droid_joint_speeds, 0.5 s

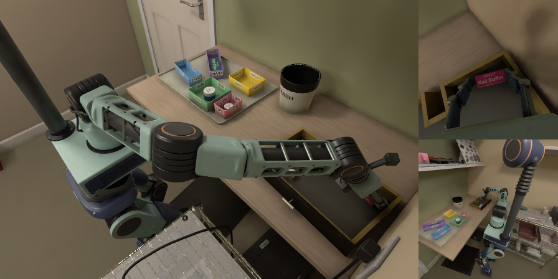R joints 90 79 67 64 119 -40 -15, 495 -613 35, 55 -20 -81, -35 -94 0, 86. Torso joints 364. Base. Camera -81 -650 712, 41 54 -73, 75 -65 -7

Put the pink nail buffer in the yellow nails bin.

[0.00, 0.00, 0.00, 0.00, 0.00, 0.00, 0.00, 0.50, 0.000, 0.000, 0.000, 0.000]
